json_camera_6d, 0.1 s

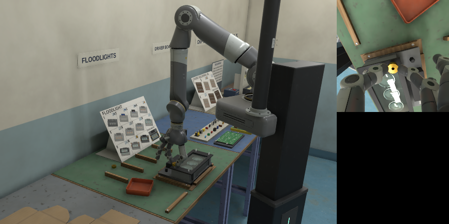R 32 239 1610, -4 95 30, -66 -25 71, 19, tips 0 -22 176, 30 94 176, 0 20 178, -30 95 176. Base. Camera 830, 4 -95 -31
{"arm": {"position": [0.032, 0.239, 1.610], "rotation": [-0.749, 0.172, -0.640, -0.662, -0.254, 0.706], "gripper": 0.019, "thumb": [0.000, -0.022, 0.176], "index": [0.030, 0.094, 0.176], "middle": [0.000, 0.020, 0.178], "ring": [-0.030, 0.095, 0.176]}, "base": [0.000, 0.000, 0.000]}

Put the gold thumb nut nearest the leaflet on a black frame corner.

{"arm": {"position": [0.031, 0.243, 1.611], "rotation": [-0.749, 0.172, -0.640, -0.661, -0.254, 0.706], "gripper": 0.004, "thumb": [0.000, -0.011, 0.172], "index": [0.030, 0.094, 0.176], "middle": [0.000, 0.003, 0.172], "ring": [-0.030, 0.094, 0.176]}, "base": [0.000, 0.000, 0.000]}
